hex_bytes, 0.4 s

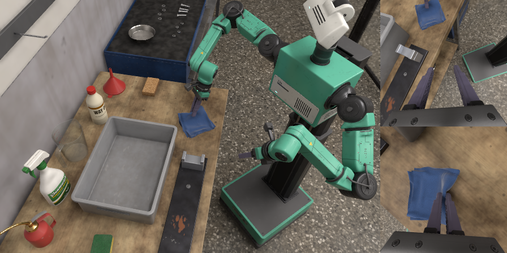R 31 1070 960, -27 94 -20, -43 7 90, 7. L 231 954 649, -32 83 46, 93 18 32, 46. Camera 1116, 1 77 63, 100 -2 0

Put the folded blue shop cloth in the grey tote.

8227BC75576B80F7C7F1A7FF8057FC8008008016CF
